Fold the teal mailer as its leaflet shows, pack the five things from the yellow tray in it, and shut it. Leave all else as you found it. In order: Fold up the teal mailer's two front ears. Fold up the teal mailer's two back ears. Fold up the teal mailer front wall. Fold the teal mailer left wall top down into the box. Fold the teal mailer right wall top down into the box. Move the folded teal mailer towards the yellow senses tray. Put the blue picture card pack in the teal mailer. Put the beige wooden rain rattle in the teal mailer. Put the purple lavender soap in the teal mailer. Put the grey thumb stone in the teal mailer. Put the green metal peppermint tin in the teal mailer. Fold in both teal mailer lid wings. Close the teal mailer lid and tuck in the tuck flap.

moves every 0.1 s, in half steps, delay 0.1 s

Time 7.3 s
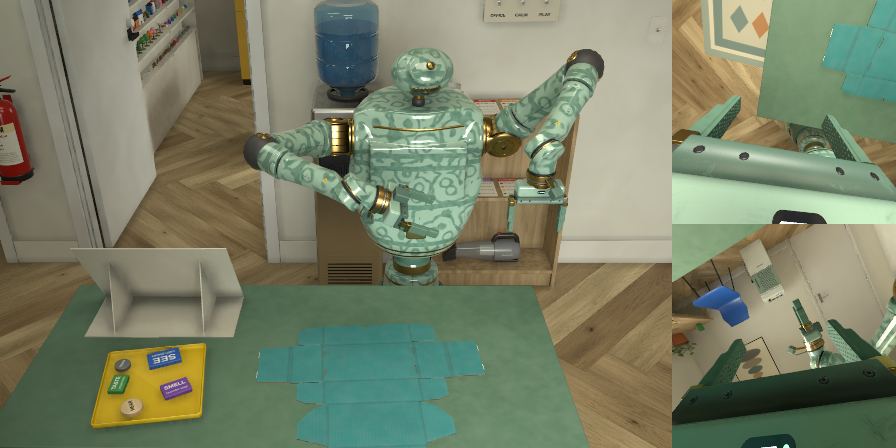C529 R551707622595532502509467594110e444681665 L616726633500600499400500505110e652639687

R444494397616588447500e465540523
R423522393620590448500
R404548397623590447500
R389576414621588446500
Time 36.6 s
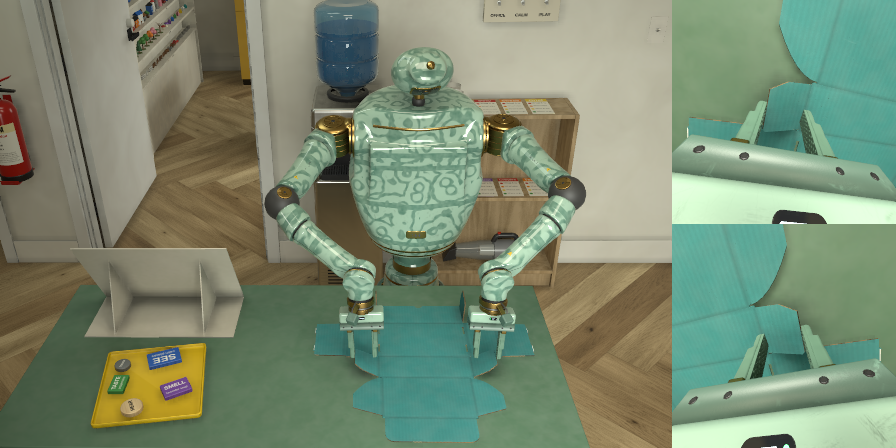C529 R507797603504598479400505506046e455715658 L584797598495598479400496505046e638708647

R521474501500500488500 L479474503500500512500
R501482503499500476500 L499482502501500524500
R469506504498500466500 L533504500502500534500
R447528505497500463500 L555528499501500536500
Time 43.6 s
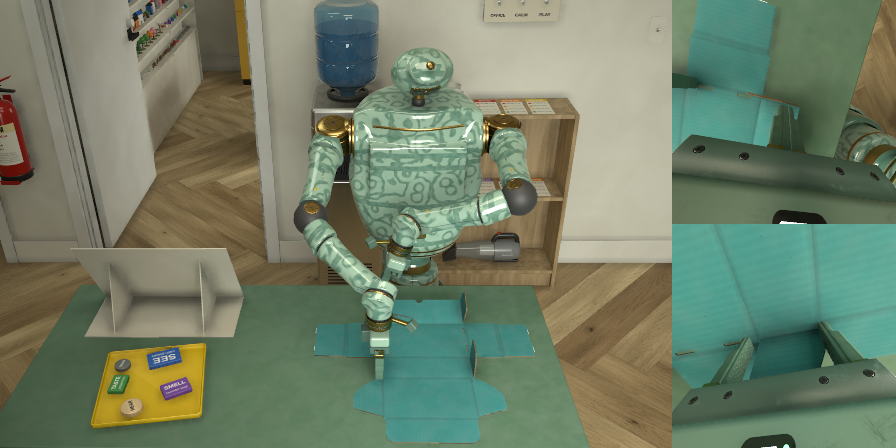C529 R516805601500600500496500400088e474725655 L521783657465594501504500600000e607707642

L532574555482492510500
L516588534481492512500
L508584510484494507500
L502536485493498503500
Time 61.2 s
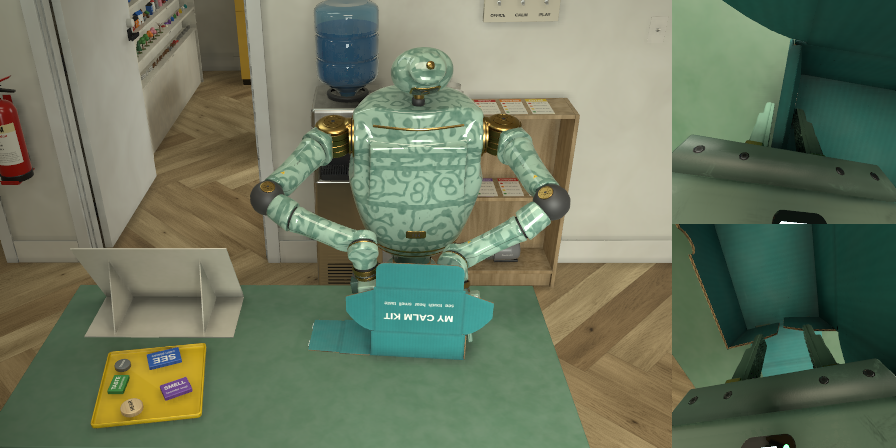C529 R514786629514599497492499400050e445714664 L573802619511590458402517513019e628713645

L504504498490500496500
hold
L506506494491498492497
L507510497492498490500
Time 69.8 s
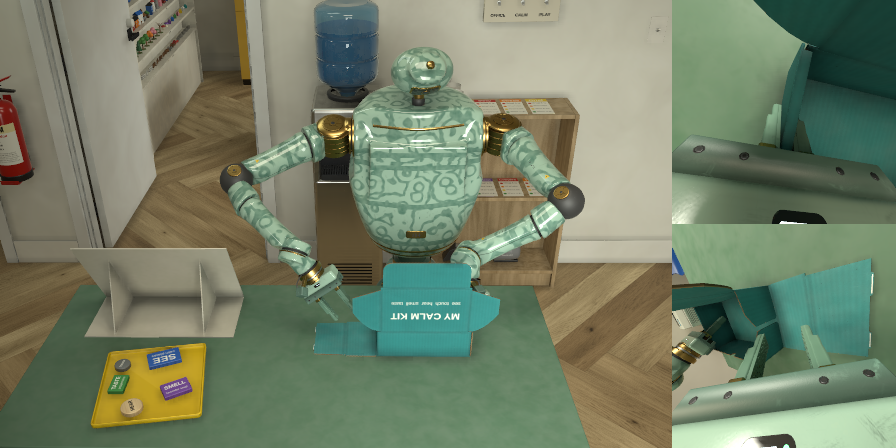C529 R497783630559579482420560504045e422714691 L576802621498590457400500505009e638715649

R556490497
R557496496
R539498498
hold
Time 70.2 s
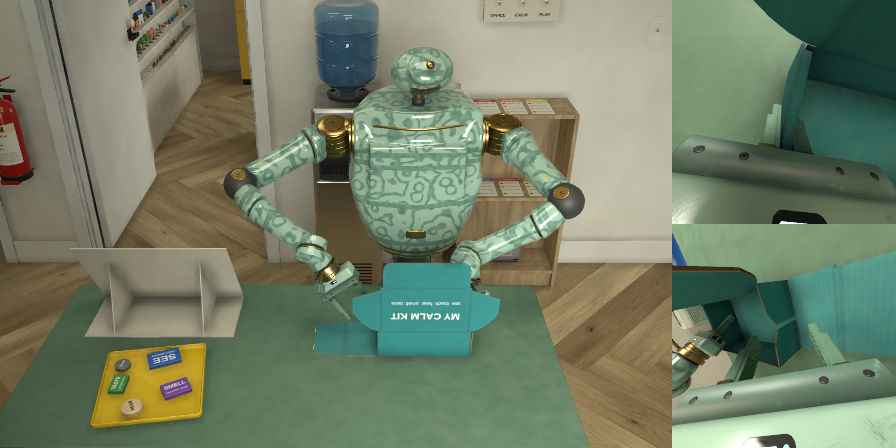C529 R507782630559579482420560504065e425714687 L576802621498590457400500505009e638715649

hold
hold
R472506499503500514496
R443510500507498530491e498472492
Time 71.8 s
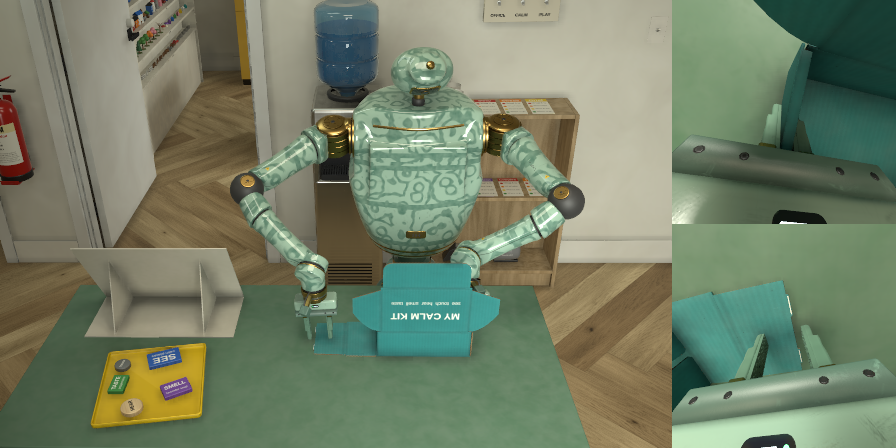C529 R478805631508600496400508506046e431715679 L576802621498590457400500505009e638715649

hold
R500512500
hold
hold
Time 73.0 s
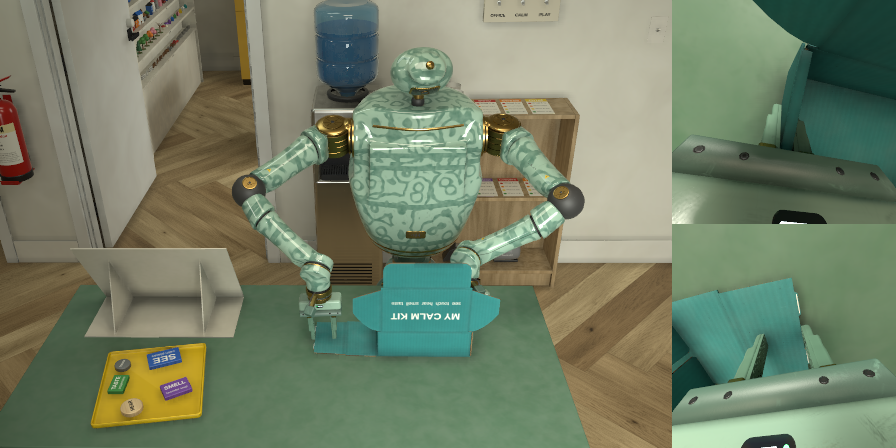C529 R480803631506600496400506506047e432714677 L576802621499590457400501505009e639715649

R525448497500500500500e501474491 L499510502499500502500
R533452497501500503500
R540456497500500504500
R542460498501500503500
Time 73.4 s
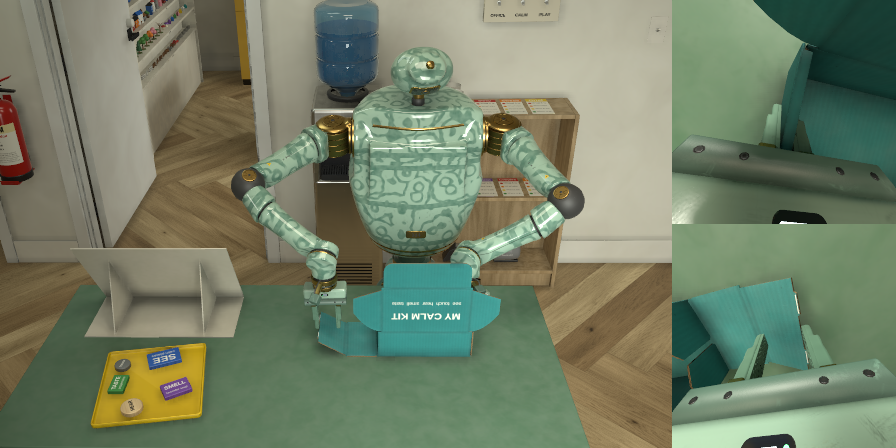C529 R484794631503600496400504506047e432710675 L576802621499590457400501504009e639715649

R527468498501500494500
R503478499499500483500
R458488502498500477500
R427498506499500476477
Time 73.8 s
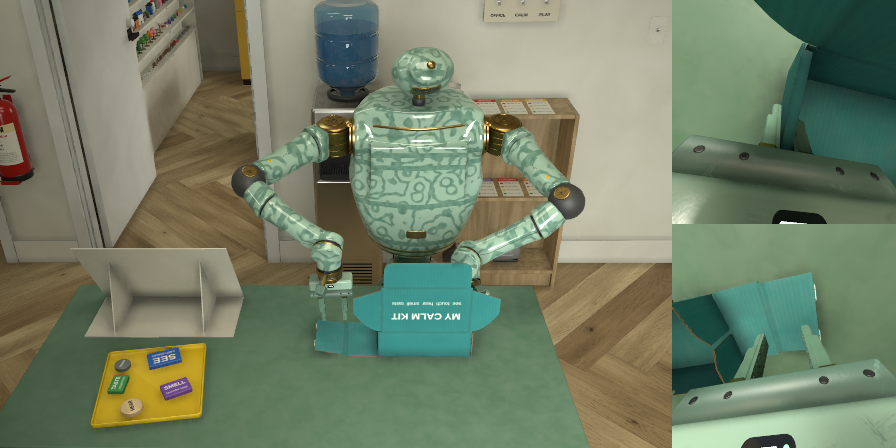C529 R487788630509600496401509505046e432707674 L576802621498590457400500504009e638715649

R426518505498500480500
R445538505496500483463
R455546505494500487500
R459548505493502489500
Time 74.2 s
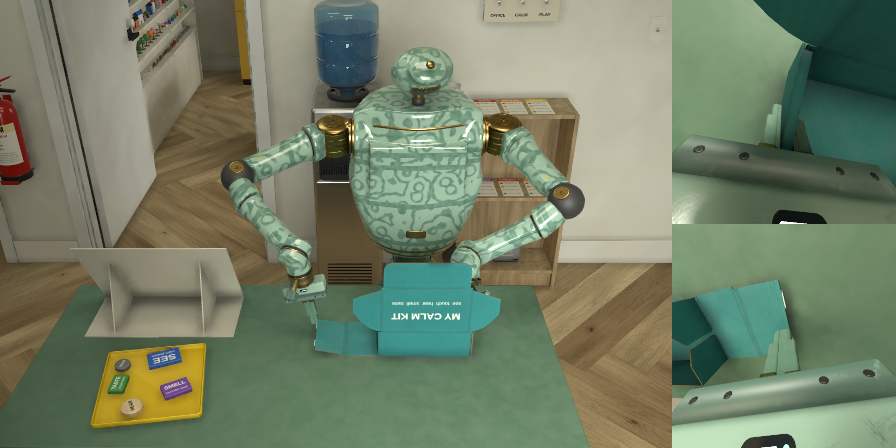C529 R473793632522597494403522505000e423709687 L576802621499590457400501505009e639715649

R486558503496502488500
R515566502499500487500
R522544499
R512514500499500494500
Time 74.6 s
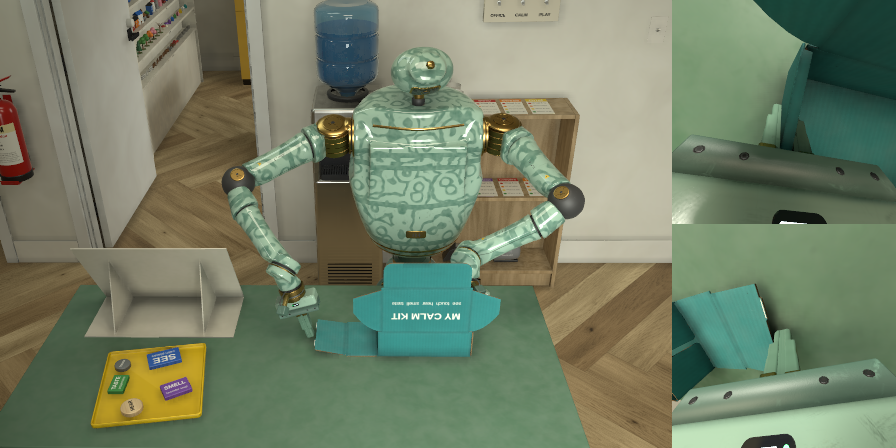C529 R472805632530595492405531505000e423715690 L576802621499590457400501505009e639715649

R518484497499500483500
R533466497499500471500
R548456495498502466500
R569454496496502465500
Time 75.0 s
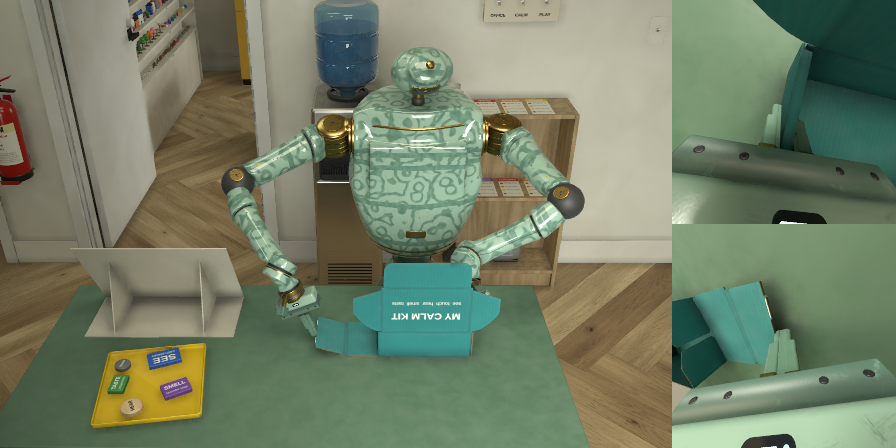C529 R476799632546588490411546505000e422715692 L576802621499590457400501504009e638715649

R583450495493504470500e498496503
R581442494489508476520
R569446496490506486500
R559458497494502494530
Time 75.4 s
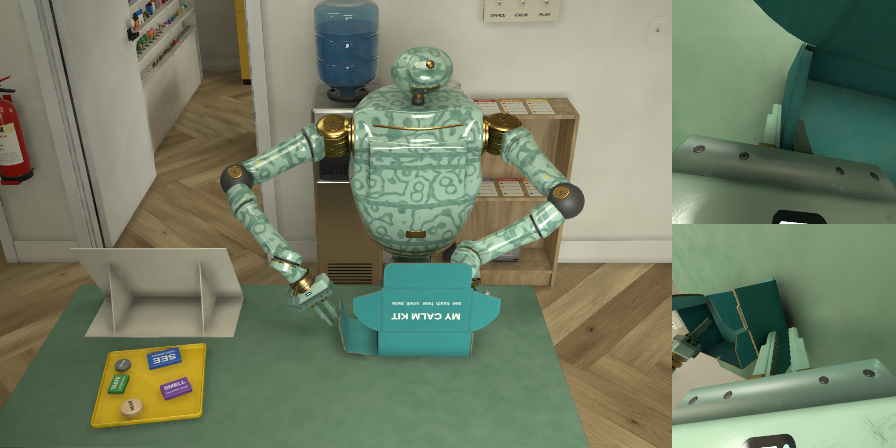C529 R491790631558580484420560505020e422714693 L576802621499590456400501505009e638714649

R550472496
R550482496500500500520
R555490495
R557496496
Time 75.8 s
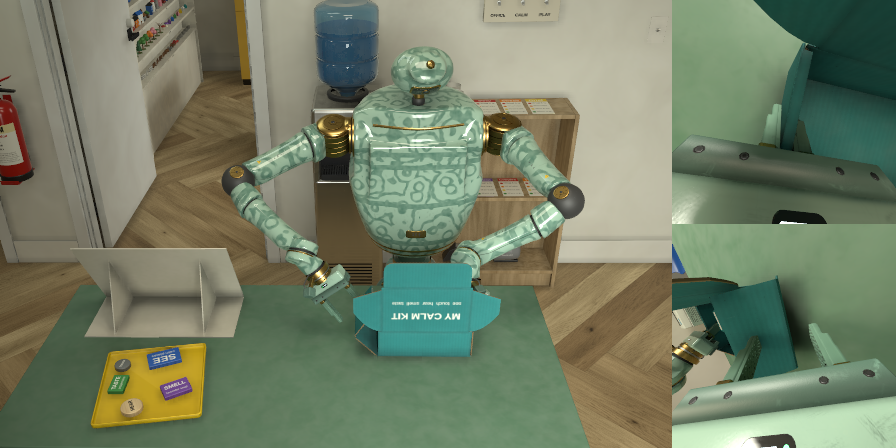C529 R501784630559579483420560504065e423714689 L576802621499590456400501505009e638715649

R537500497
R514500500
hold
hold
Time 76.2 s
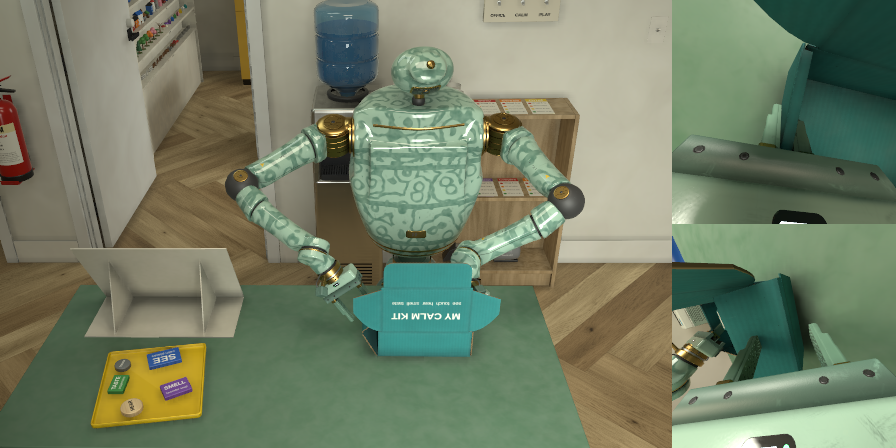C529 R508784630559579483421561504065e426714685 L576802621499590456400501505009e638715649

R522506499500500507500
R544508497498502515500
R556508497497502520500e538494446
R556506497496502521500
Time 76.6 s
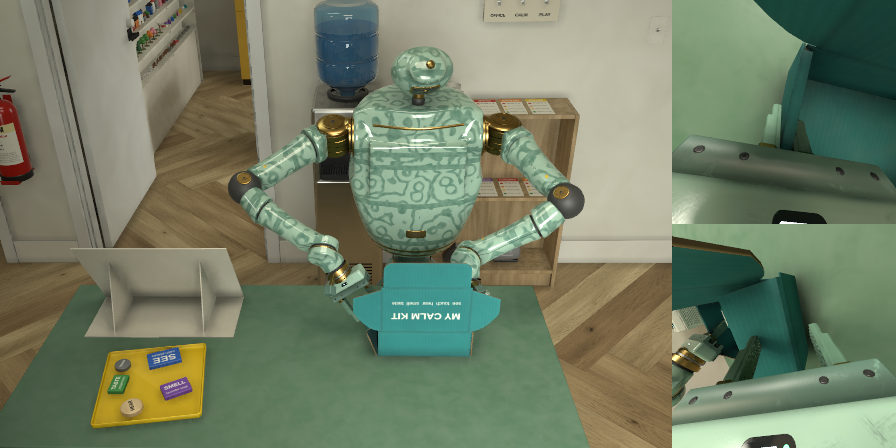C529 R513785630554582482417556504065e429715681 L576802621499590456400501505009e638715649

R546506498499500528500
R537508497499500535500
R522516495494504536500
R510526492488506538500
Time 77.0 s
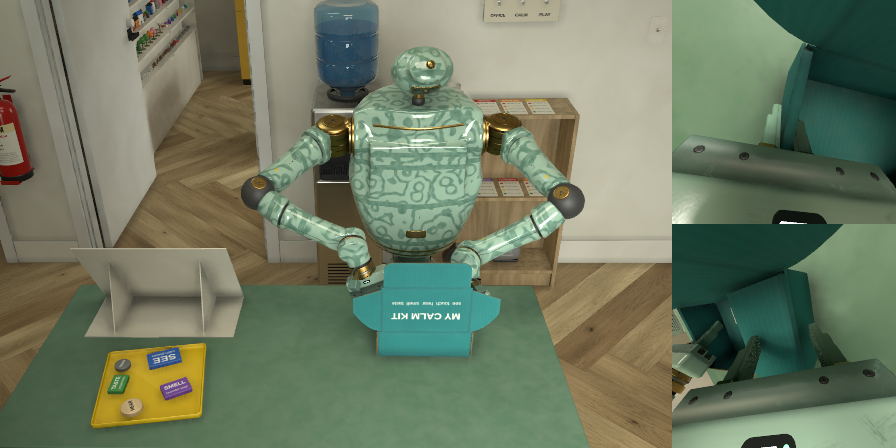C529 R522787629533592479406534505065e442713667 L576802621498590456400501505009e638715649

R500532493486504538500
R495534490486502538491
R490534489487502536500
R486534489487502536490
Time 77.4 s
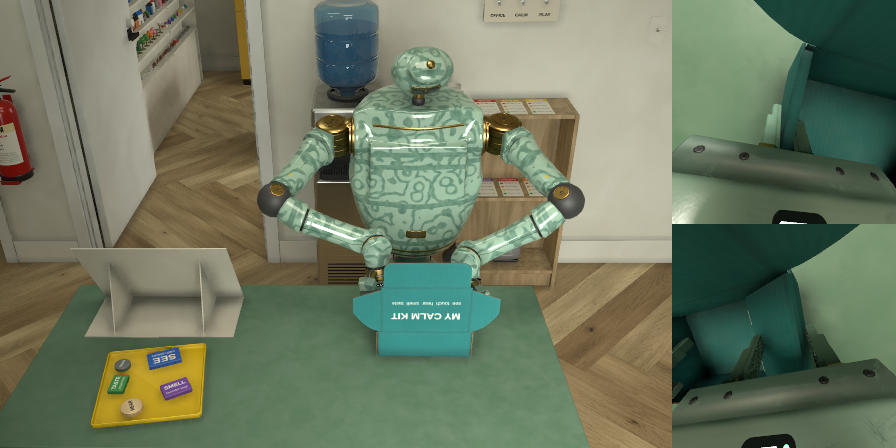C529 R522794627507595469401509505057e453715660 L576802621498590456400501505009e638715649

R480532490488500535489e554508475
R478530491489500533486
R475522491489498529500
R478518493491498522500
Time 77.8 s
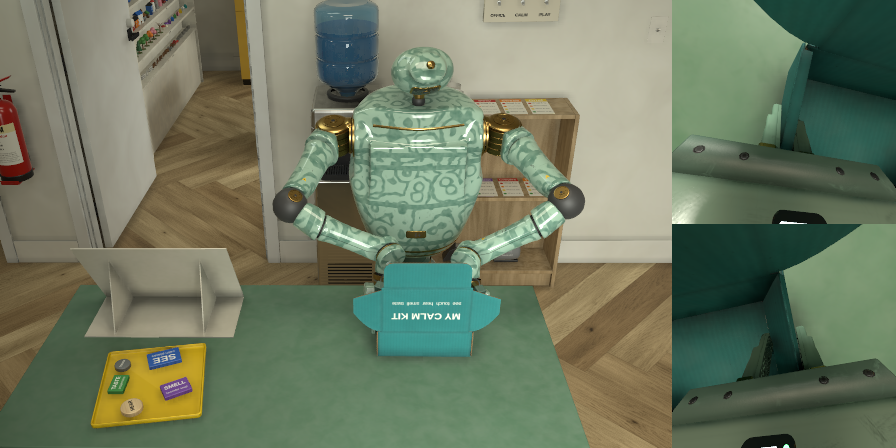C529 R518799626488592462401489505033e460716656 L576802621499590456400501505009e638715649

R484514495
R489512498499500506477
R494510499
R500512500
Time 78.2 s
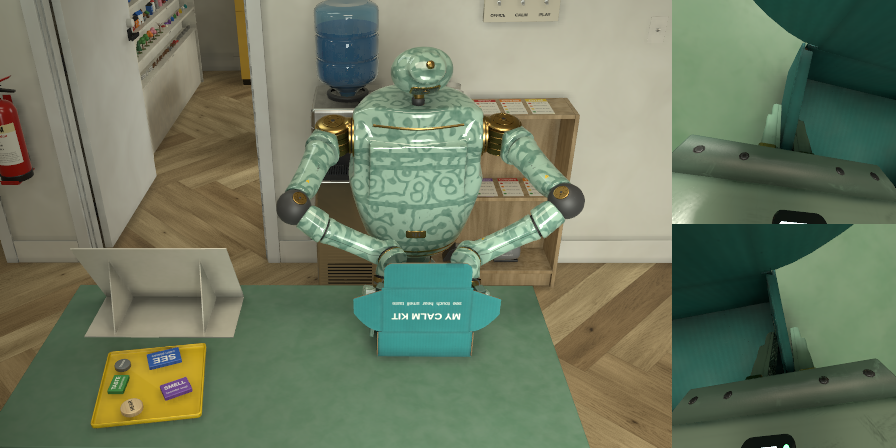C529 R516801625484589458401484504018e462717656 L576802621499590456400501505009e639715649

R500516500
R500520500502502508497
R499526502
R499530502
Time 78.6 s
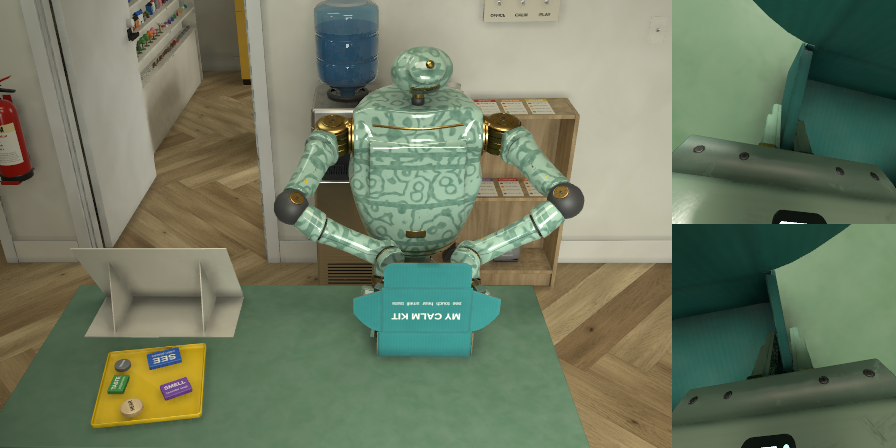C529 R516801625485589458401485504018e462718656 L576802621499590456400501505009e638715649

R499532502502502508507
R499534502
R500534500
hold
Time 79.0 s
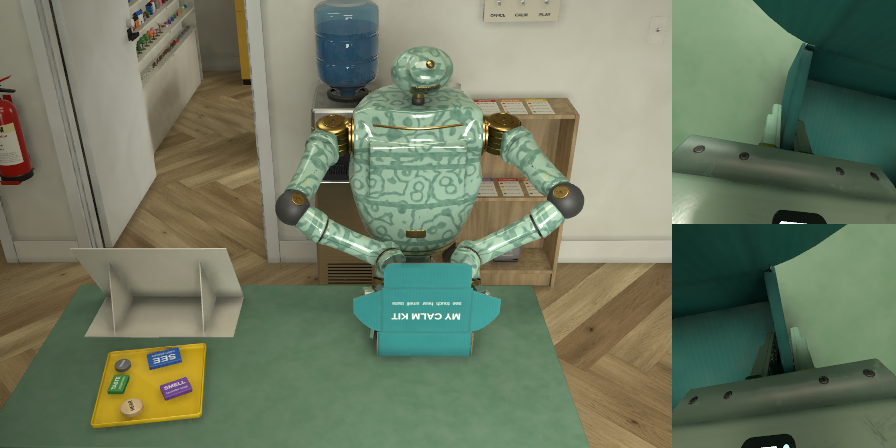C529 R516802625484590459401484504020e462718656 L576802621499590456400501505009e638715649

hold
R500530500499502506510
R500528500499502506508
hold
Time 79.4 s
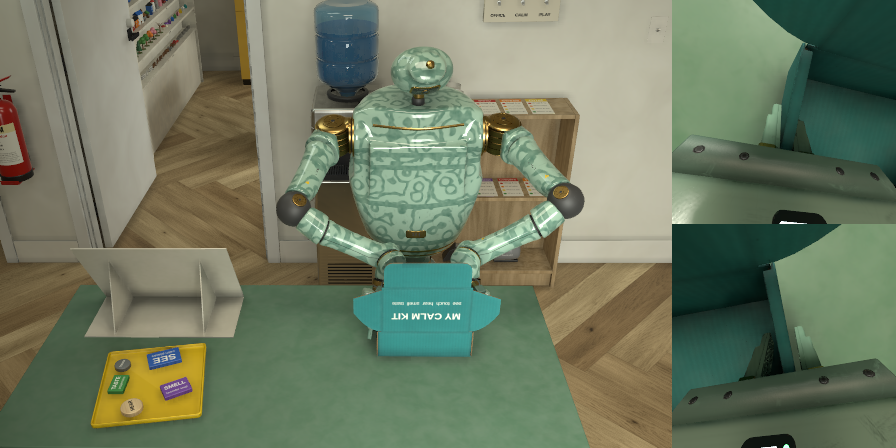C529 R515803625483590460401483504030e463719656 L576802621499590456400501505009e638715649

hold
hold
R501522498495502504500
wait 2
R501480498 L499508502
R502440497e496460491 L500506500
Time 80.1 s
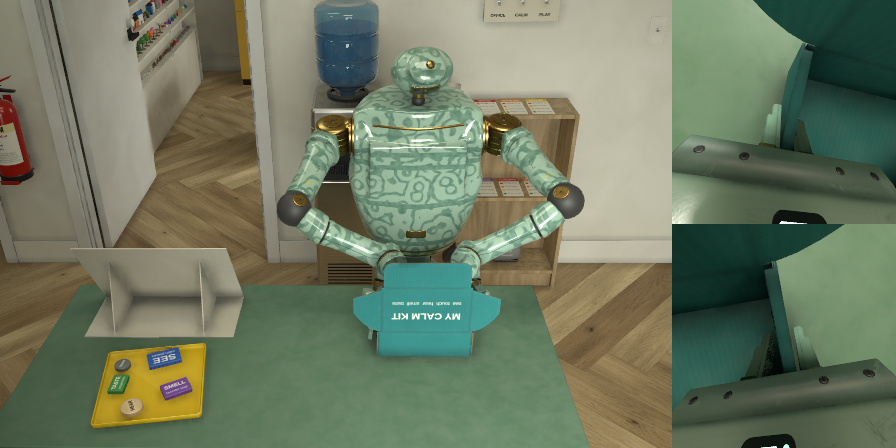C529 R516803625483590460402483503028e463719656 L576802621499590456400501505009e638715649

R499406494e490438489 L503504499
R494400501498502499507e482432496 L500500500
R483418515506502490500 L488488504
R470438529516504479510 L472472511
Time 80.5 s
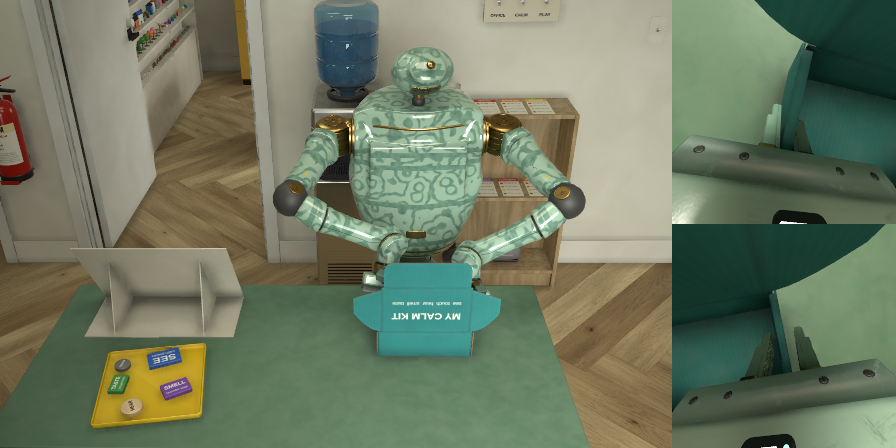C529 R515785625483590459402483505035e458705655 L576802621498590457400500505009e638714649

R459448538521504473500 L464464515
R462452538521502473500 L464464515
R478468524513500482500 L478478510
hold
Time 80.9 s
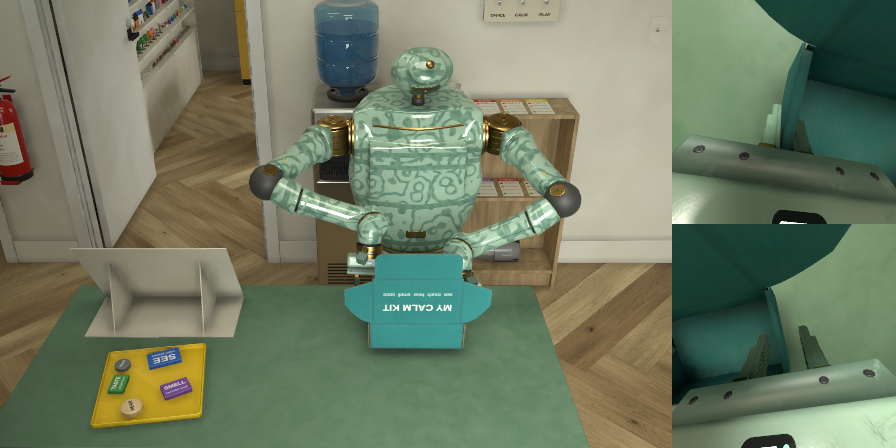C529 R508776632496595470400498505040e444701663 L570796624498590456400501505009e635712647

hold
hold
hold
L499498502 B499497503
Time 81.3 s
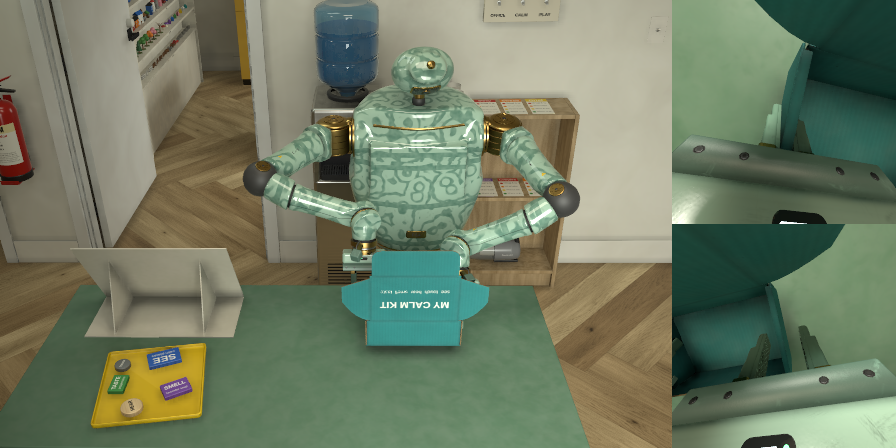C529 R508774633499596472400500505040e442700665 L569795624498590456400500505009e634712647

B497492508
B495486514
R498500503 B493481519
B492476524
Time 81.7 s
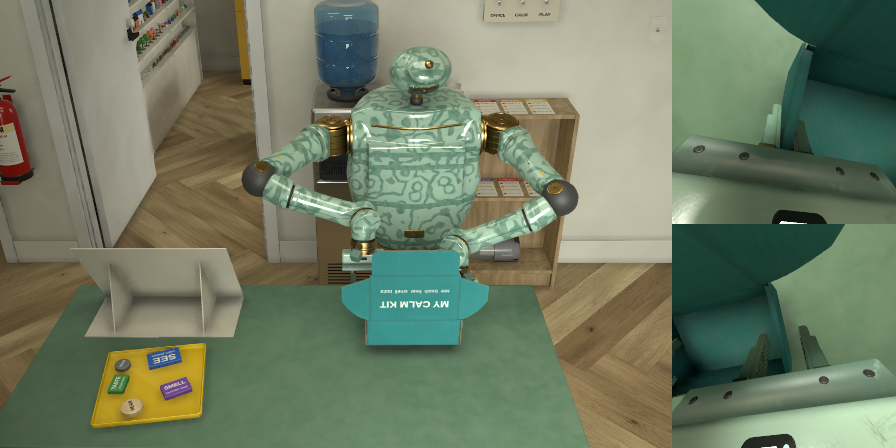C529 R507774633499596473400500503040e440700664 L569795626499590456400500503009e633712650

B490470529
B488465534
B487461539
B486457543
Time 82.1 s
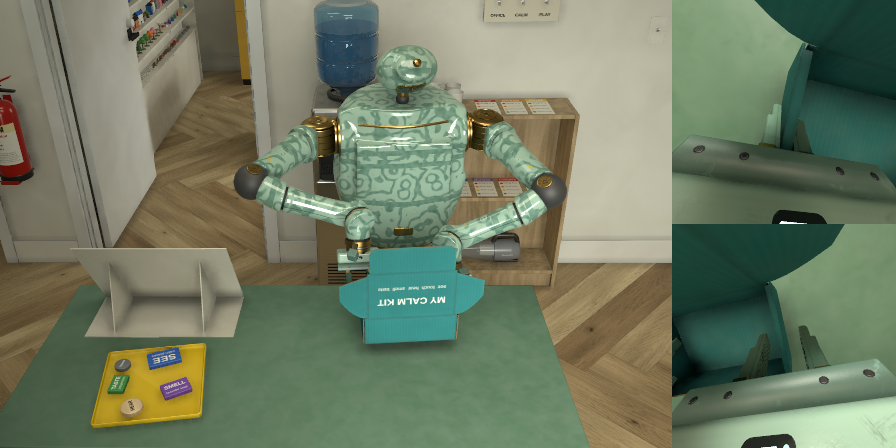C529 R504774634502596473400500495040e435700660 L566795632503590456400500495009e628712661

B485454545
B484451547
B484448550
B483448552
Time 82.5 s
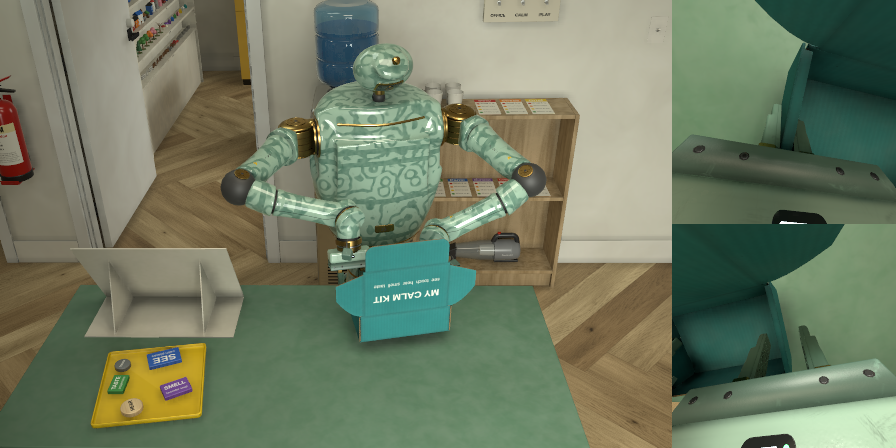C529 R498774636506596473402500480040e425700649 L560795643509590457402500480009e616712683

L500500500 B483447553
B483446553
B483446552
B483448551
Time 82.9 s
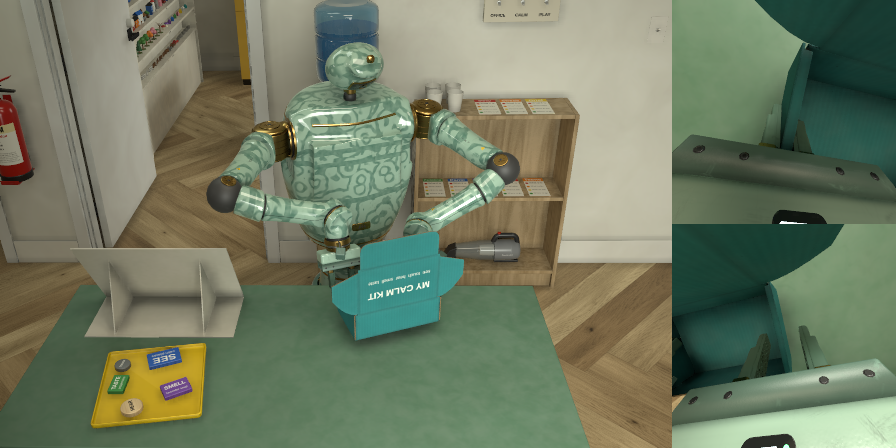C529 R493774637510596474406500466040e418700639 L553795653515590459406500466009e602712701

B484450549
B485452547
B486455544
B486458541
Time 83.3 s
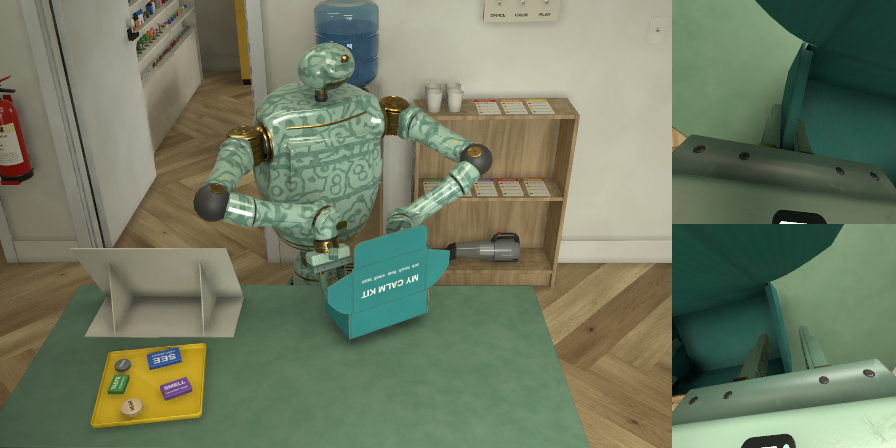C529 R487774636513596476412500453040e413700629 L544795661521590462412500453009e586712715

B487463536
B489468532
B491472528
B492477523
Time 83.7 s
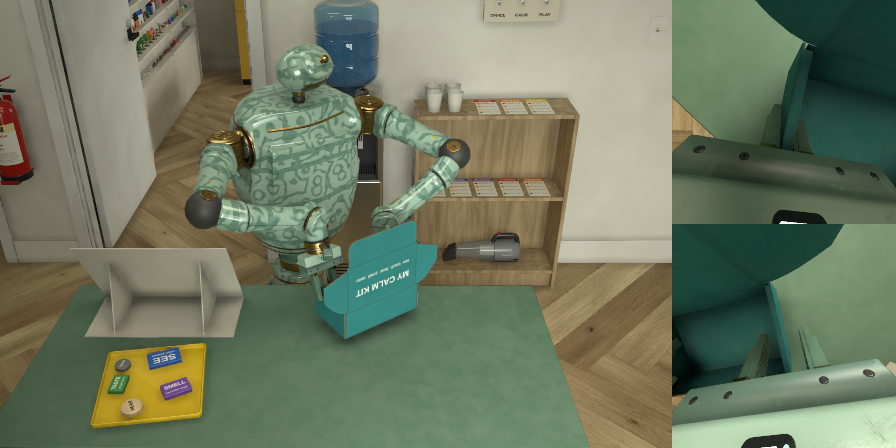C529 R483774636516596477417500445040e411700623 L538795666525590464417501445009e577712722

B494483517
B496489511
B498494506
hold
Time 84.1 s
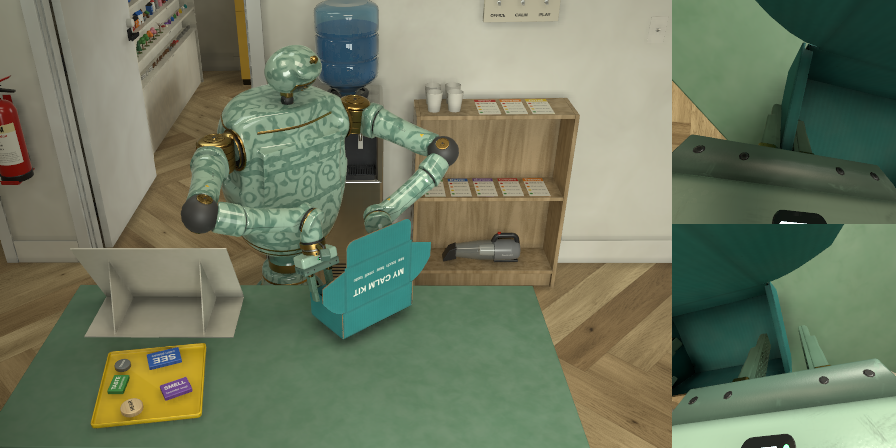C529 R481774635517596478420501440040e410700618 L534795668527590465420501440009e570712727

hold
L499516502501500503500
L498530503
L498534503501500503500
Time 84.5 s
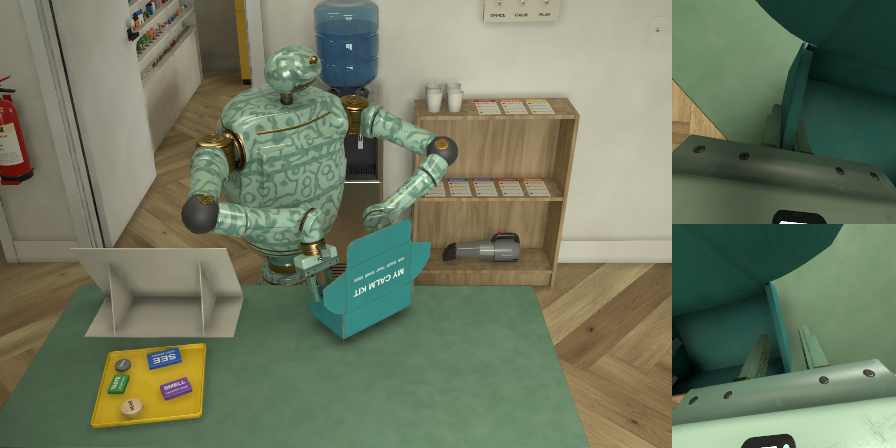C529 R481774635517596478420500440040e410700618 L534796668526590465420500440009e570712727

R494500494500500500518 L497524501502500501521
R464502456502502501500 L499514502
R430508412502502501529 L500496500
R411510390502502501500 L498450499
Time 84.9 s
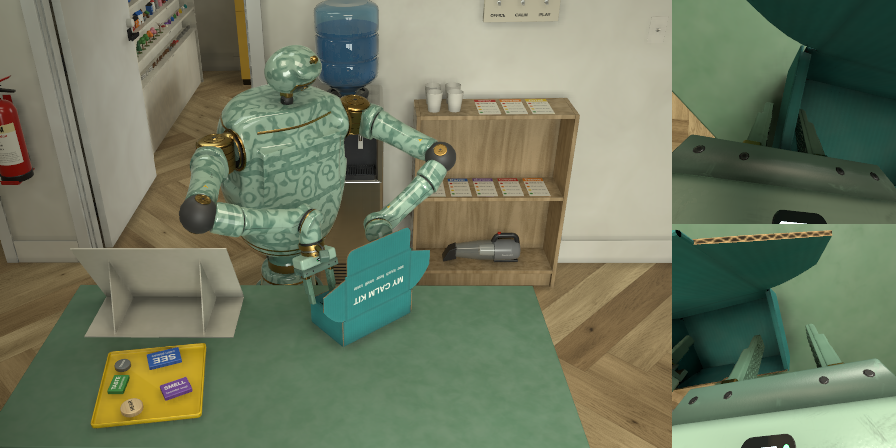C529 R477775630516596479419500441072e400700619 L534802669525591467420500440030e569716727

R409510386502504501517 L498404499498502499505e520434506
R411508390503504502500 L506384501496512500500e528418520
R407510397503504502510 L511390505492526502500
R394512417503506502500 L519416507489546503500
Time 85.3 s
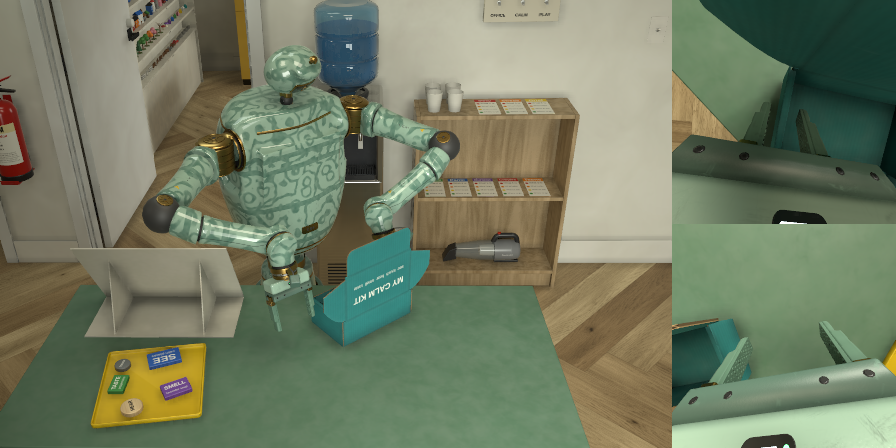C529 R458777606515597481418501443101e380701623 L535784668523590463417499445035e574702732

R381514445504508505500 L523444512485562502505
R372516479507510507500 L526458514482570503500
R370518508508512505500 L525462516482570503500
R373518526508512505500 L523464517482568503500
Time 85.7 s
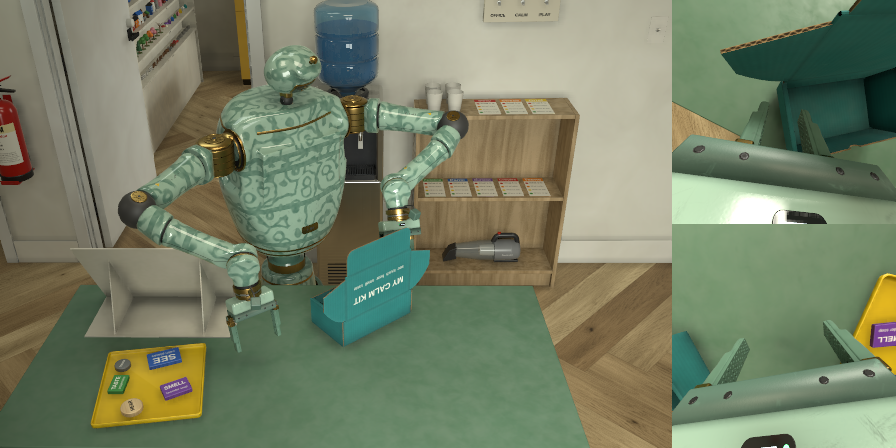C529 R437780596512598483415501447101e367701630 L539773670506587450402494479040e581698748

R378518532508512505503 L523464517482566503505e508462574
R390516532508510505500 L521466516483560501500
R403516531508510505500 L520470513485554502500e501474543
R409514528508508505500 L520474510486552500500e503506544
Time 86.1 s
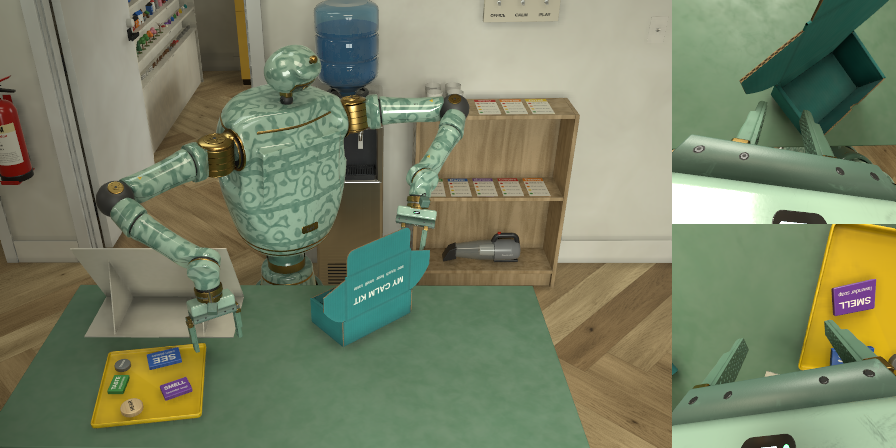C529 R412784602508599488411501454104e351700643 L543766674479580444404493526045e583691764

R401514530508510505500 L522470509483554501500e501538543
R388516531508510505500 L519466507482560503505e500546533
R379516535510512506500e456492567 L512456489479560508500
R382518534510512506500 L502450459475554513500
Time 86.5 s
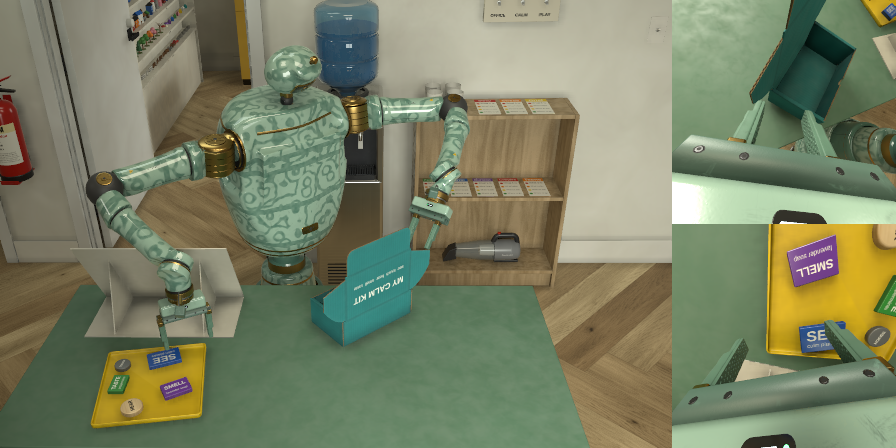C529 R388787609503600495408501461104e340698658 L548759676453573450425497566050e584698772

R422512522 L491448424475534517500
R469504509 L483452407479514522500e492544429
L486470432488502516500e492538453
R500500500 L492490471
